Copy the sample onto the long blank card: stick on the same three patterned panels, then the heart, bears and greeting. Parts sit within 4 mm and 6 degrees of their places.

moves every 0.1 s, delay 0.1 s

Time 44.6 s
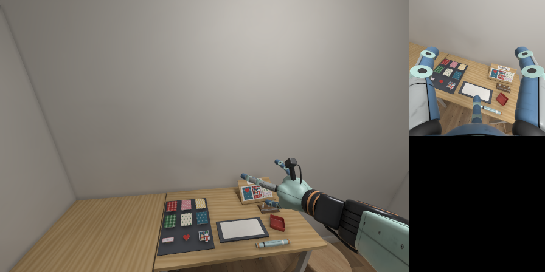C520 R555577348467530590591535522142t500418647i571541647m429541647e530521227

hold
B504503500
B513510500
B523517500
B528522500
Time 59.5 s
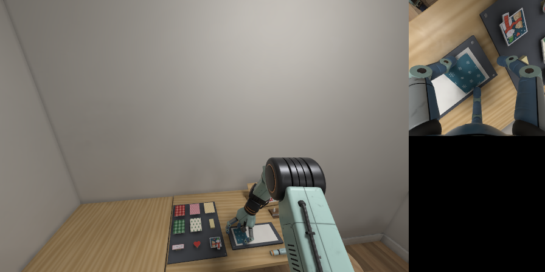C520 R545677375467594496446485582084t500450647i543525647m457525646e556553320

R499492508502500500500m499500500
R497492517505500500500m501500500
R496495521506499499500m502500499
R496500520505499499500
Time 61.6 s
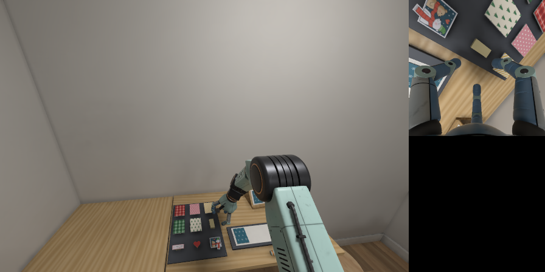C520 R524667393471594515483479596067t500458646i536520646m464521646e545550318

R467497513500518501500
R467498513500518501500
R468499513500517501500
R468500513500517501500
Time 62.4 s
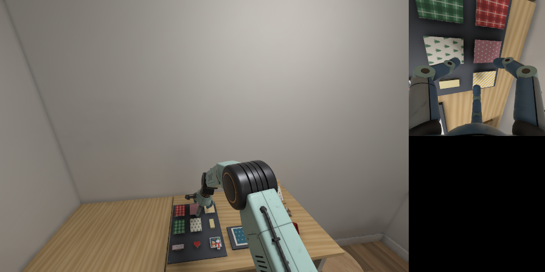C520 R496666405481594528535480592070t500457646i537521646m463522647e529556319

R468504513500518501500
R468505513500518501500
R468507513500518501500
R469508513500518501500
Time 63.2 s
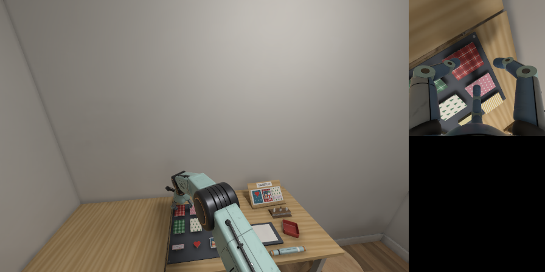C520 R469672416495594533578482560070t500457646i537521646m463522647e510579324

hold
R499501500
R500500500501500500500
hold
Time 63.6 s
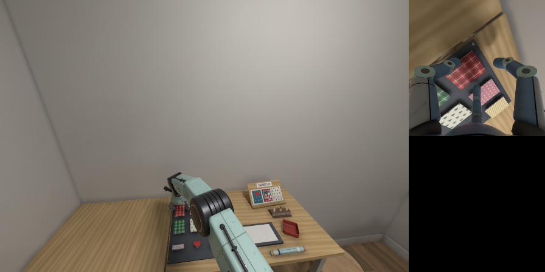C520 R467675417497594533581483555070t500457646i537521646m463522647e508584325

hold
R499504499
R498508499
R498507500
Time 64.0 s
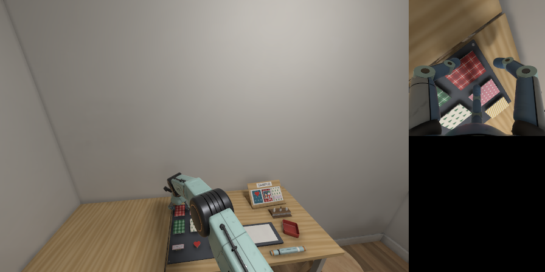C520 R466675417497594534582483555070t500457646i537521646m463522647e508584325

hold
hold
hold
Rt500511501i490494501m510494500
Rm511494500
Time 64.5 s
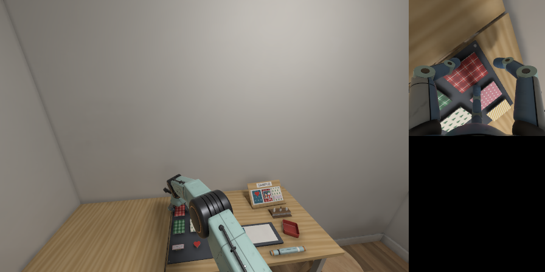C520 R466677417497594534582483555070t500457646i537521646m463522647e508585325

Rt500508500i493496500m507496500
Rt500503498i496498498m506497498
Rt500504498i497499498m506496498
hold
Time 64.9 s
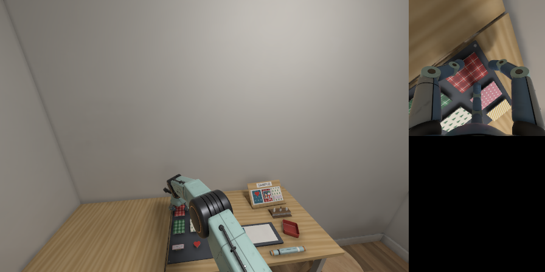C520 R466677417497594534582483555053t500465647i528516646m469519647e508585325

Rt500504499
hold
hold
R503495499
R508490497
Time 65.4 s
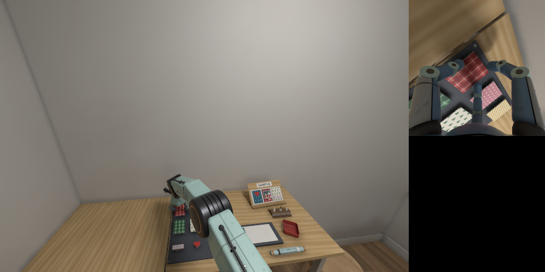C520 R466677417497594534581483555052t500464647i526515645m471520647e508585325

R518485493
R529482489499501500500
R538483486
R544487484500501500500
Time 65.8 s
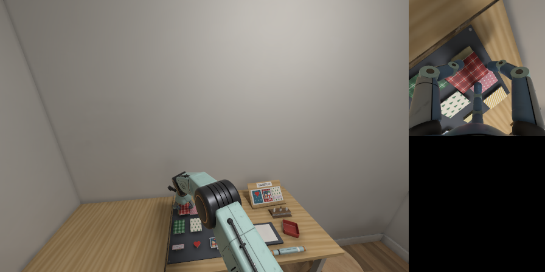C520 R476670413497594534582483555052t500464647i526515645m471520647e512574323

R546490483
R547492482
R547494482499501500500
R547496483
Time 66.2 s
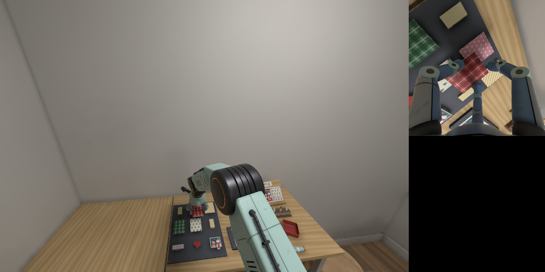C520 R496666406497594534582483554051t500464647i526515645m471520647e522558318

R547498483
R547499483
R548499482500501499500
R549500482
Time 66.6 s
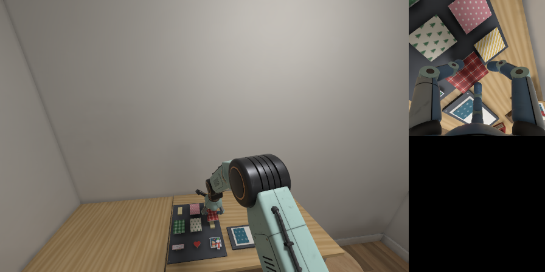C520 R517665398497594534583483553051t500464647i526515645m471520647e533548314

R548502482499501500500
R548503482499501500500
R547504483
R547505483
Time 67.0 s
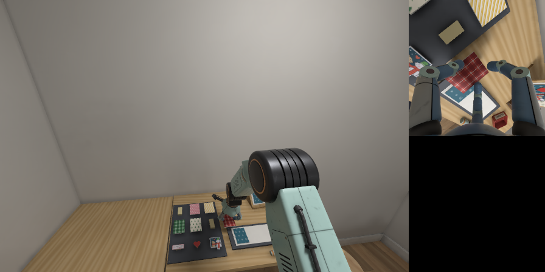C520 R538666390497594534584483552051t500464647i526515645m471520647e542542310

R547507483500501500500
R547509483
R542513484
R535515486499501499500
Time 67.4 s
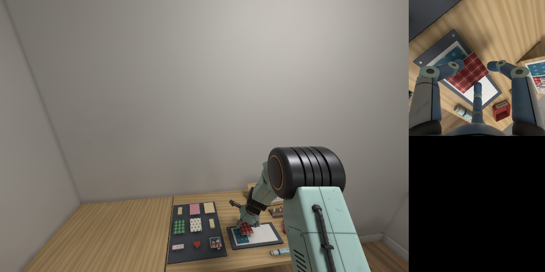C520 R558669383497594535584484551051t500464647i526515645m471520647e551540309

R523513491
R514510495
R506506498
hold
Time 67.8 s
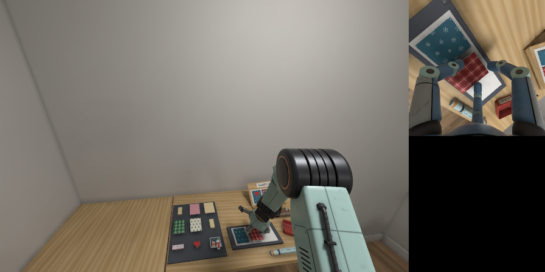C520 R567674380498594534585484551051t500464647i526515645m471520647e557542311

hold
hold
hold
R500503503
R500506506
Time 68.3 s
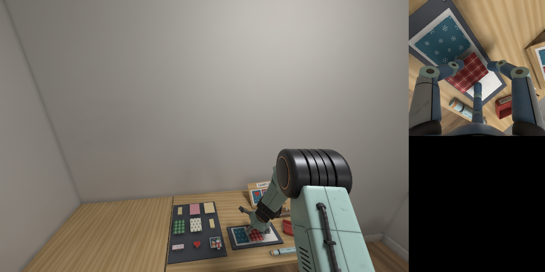C520 R567674380498594534585483551051t500464647i526515645m471520647e557542311

R500507505
R500506502501499501500
R500504500
R500503500500500500500
